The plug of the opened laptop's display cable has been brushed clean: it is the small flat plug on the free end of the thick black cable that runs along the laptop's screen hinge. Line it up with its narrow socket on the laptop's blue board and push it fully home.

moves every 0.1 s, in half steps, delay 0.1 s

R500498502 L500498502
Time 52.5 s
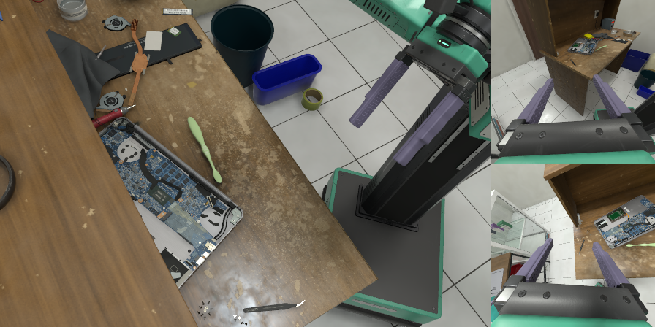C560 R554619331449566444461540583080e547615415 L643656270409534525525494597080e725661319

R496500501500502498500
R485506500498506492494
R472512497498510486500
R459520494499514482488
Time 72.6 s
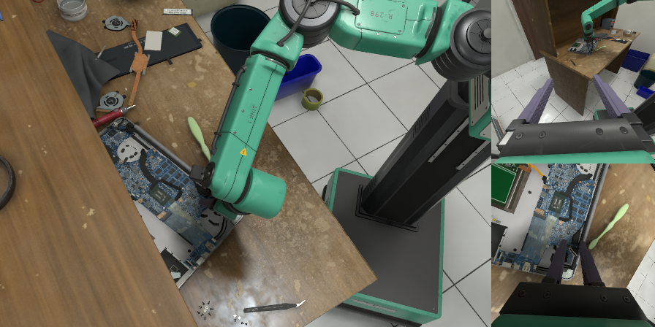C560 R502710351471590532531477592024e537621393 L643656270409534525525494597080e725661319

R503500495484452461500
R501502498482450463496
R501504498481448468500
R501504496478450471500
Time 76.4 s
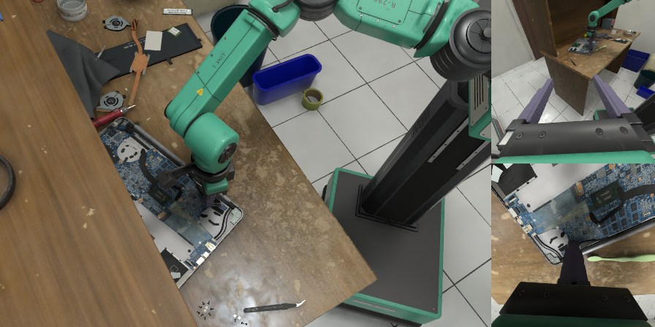C560 R504713349500600500469500595000e540619402 L643656270410534525525494597080e725661319

R531484500500526500500
R537488499500534500500
R535492499500532500500
R527494499500526500500
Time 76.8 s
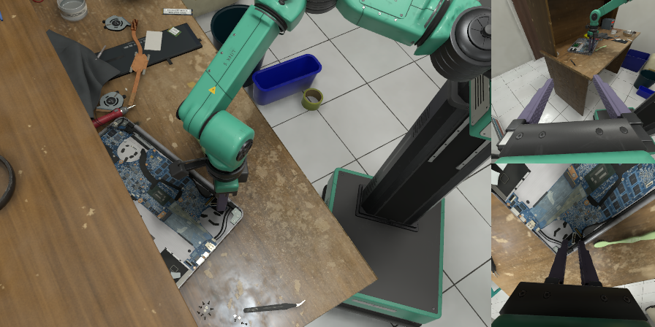C560 R510711349500600500488500599020e541618405 L643656270409534525525494597080e725661319

R516498500500514500500
hold
hold
hold
hold
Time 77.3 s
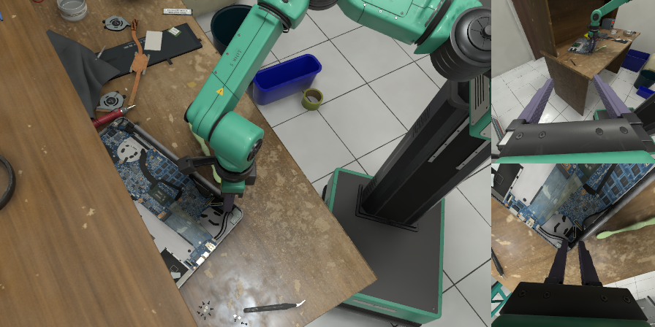C560 R513711349500600500497500600020e541617406 L643656270409534525525494597080e725661319

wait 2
R491498504500496500496
R478500510500492500500
R469502514500486500500
R463502516500484500500
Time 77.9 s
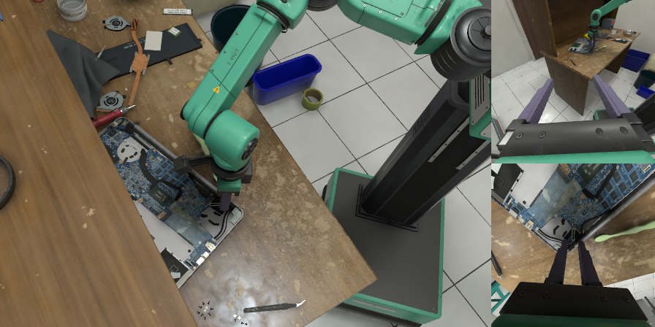C560 R509711350500600500492500600016e541617405 L643656270409534525525494597080e725661319

R469502514500486500500
R482502509500490500500
R491502506
R499502502
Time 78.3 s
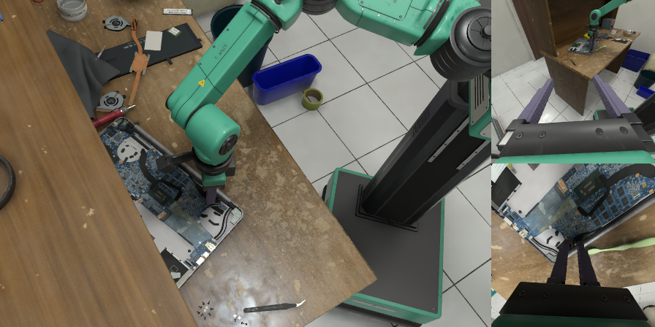C560 R503712352501600500484500599016e540618404 L643656270410534525525494597080e725661319

hold
hold
hold
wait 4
R502502501498500500496
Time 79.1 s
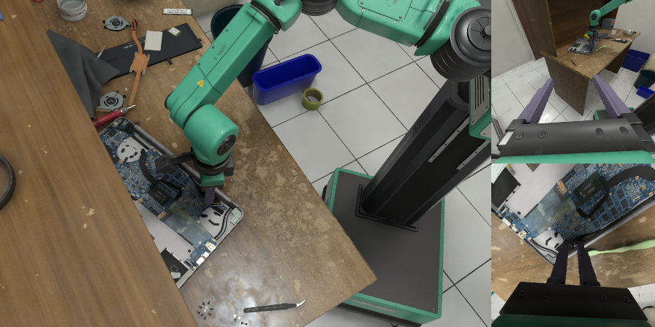C560 R503713352500600500483500599016e540618404 L643656270409534525525494597080e725661319

R504506501
R502508501500500500500
R502506500
hold
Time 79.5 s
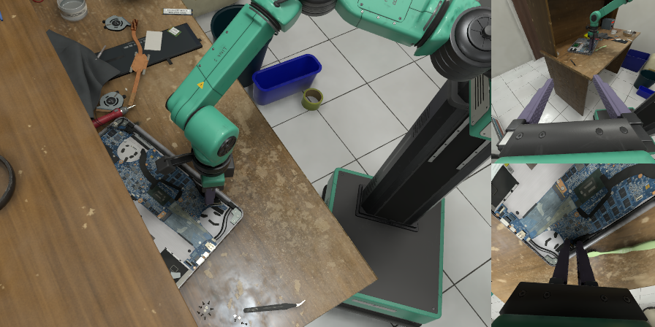C560 R503715352500600500483500599012e540618403 L643656270409534525525494597080e725661319

R502500501
hold
R501498504
R501498504500500500497
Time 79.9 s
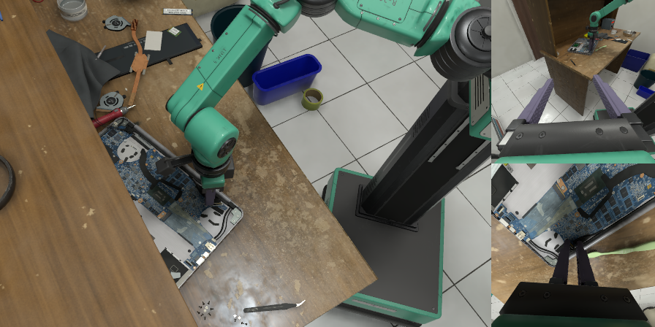C560 R503715352500600500483500599012e540618403 L643656270409534525525494597080e725661319

R500498502500500500497
R502498501500500500497
hold
R502500500500500500497
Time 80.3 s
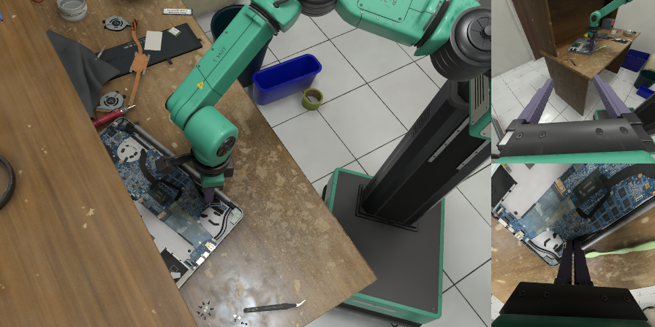C560 R503714353500600500483500599003e540618403 L643656270410534525525494597080e725661319

hold
hold
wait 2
R502500500498500500505
hold
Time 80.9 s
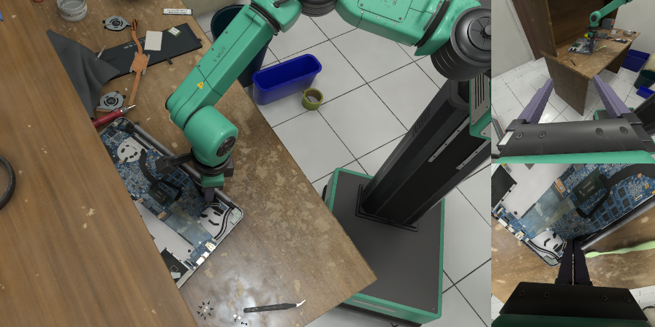C560 R503714353501600500483500599002e540618403 L643656270409534525525494597080e725661319

hold
hold
hold
hold
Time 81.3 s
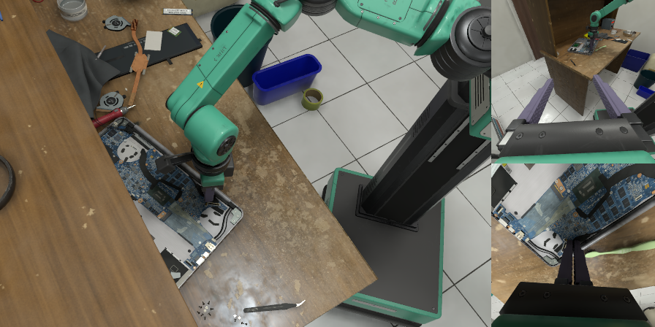C560 R503714353500600500484500599002e540618403 L643656270409534525525494597080e725661319

R502498500
R502494500
R502490500
R504488499
R504488499
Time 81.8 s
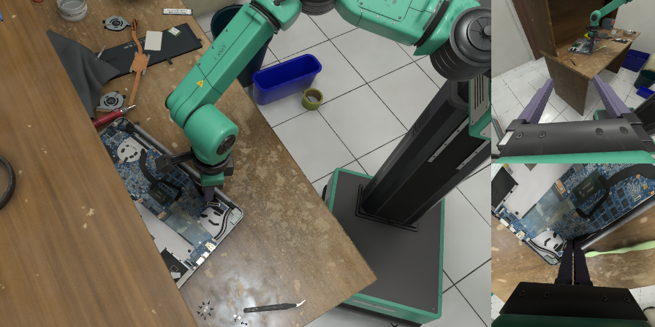C560 R503713353500600500484500599002e540618404 L643656270410534525525494597080e725661319

hold
R503494497
hold
hold
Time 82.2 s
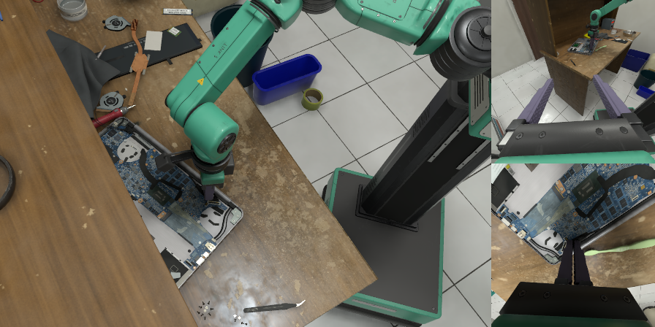C560 R503713353500600500484500599002e540618404 L643656270410534525525494597080e725661319

R504496499
hold
hold
R501498498500490500500
R497498497500478500500
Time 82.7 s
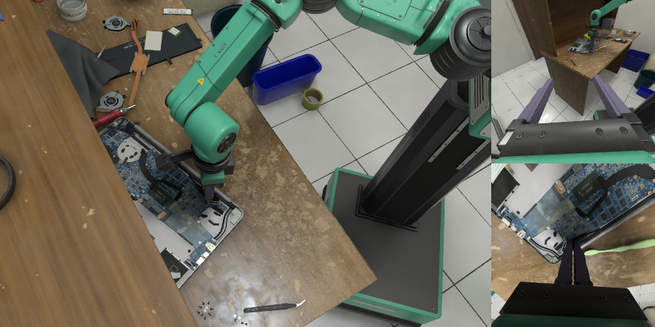C560 R503713353500600500481500598002e540618404 L643656270410534525525494597080e725661319

R495498495499466502500
R494498493499458502500
R496496493499454502500
R498496490499452502505
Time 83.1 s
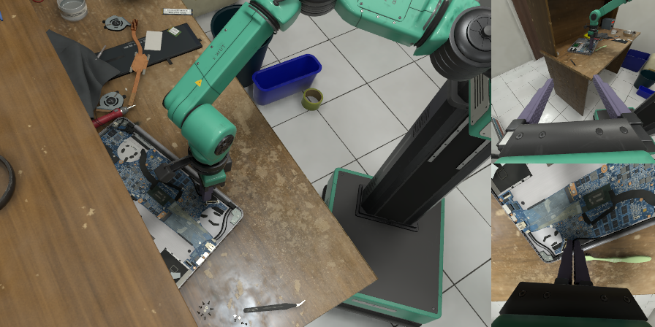C560 R501713353499600500458499591002e540618403 L643656270410534525525494597080e725661319

R498496490498450500500
R495496489498452500500e498512499
R495496489497452503500e500510500
R497496488497454503500
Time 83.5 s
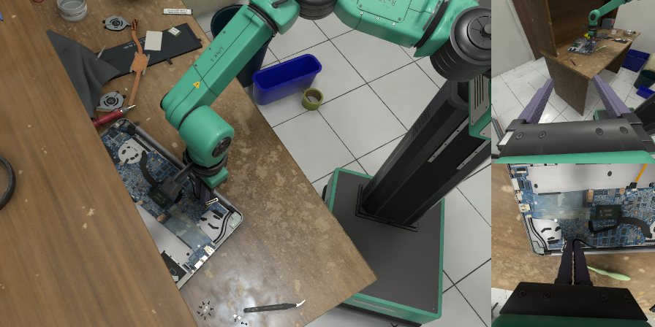C560 R500713351498600499426499567002e540619402 L643656270410534525525494597080e725661319

R500496492498462500500
R500496492498472500500
R503496497496484501500
R509496502
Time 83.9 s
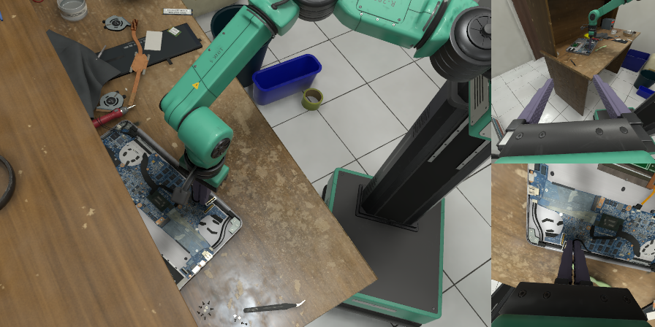C560 R500713350498600499414499551002e539620402 L643656270410534525525494597080e725661319

R513496509
R517496516500500500500
R519498520500502500500
R517500518
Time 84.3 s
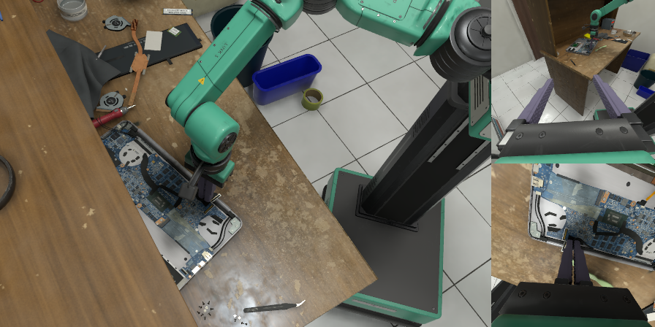C560 R503712353498600497414499550002e541618406 L643656270410534525525494597080e725661319

R514500515
R509502512
R506502507
R503502503
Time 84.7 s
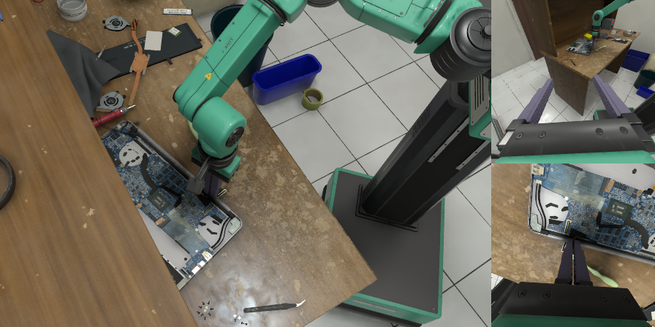C560 R505713355498600497414499550002e542617408 L643656270410534525525494597080e725661319

hold
hold
hold
hold
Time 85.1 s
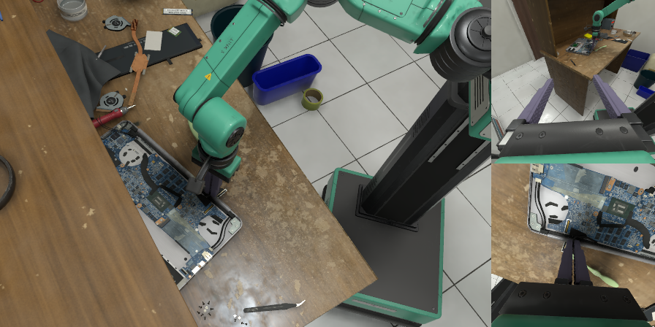C560 R505713355498600497414499550002e542617408 L643656270410534525525494597080e725661319

hold
hold
hold
hold
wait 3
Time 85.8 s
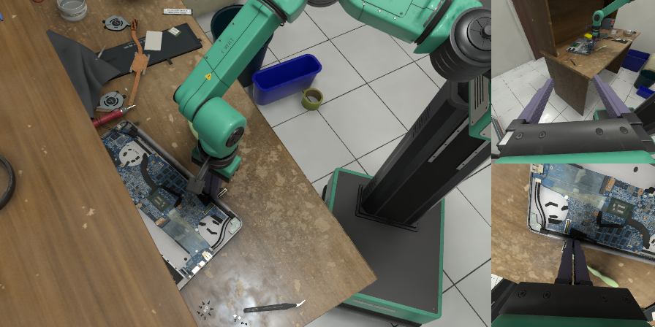C560 R505713355498600497414499550002e542617408 L643656270410534525525494597080e725661319

hold
R500494500500502500500
R500492498
R499494496500506500500
R498496492500510500500
